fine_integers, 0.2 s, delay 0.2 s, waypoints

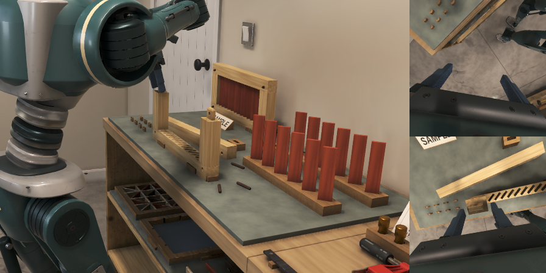R 480 130 190, 25 -10 -96, -39 -92 0, 58. L 330 363 272, 0 0 -100, -96 -27 0, 110. Base. Camera -611 -1037 484, 72 64 -27, 67 -74 4
47957,13014,19027,30020,-6120,4118,5828,33029,36263,27203,25021,-18975,37,11000,0,0,0

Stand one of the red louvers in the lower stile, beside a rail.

47112,11493,23226,30015,-6119,3900,5528,32993,36322,27260,24929,-19100,21,11000,46,0,-5
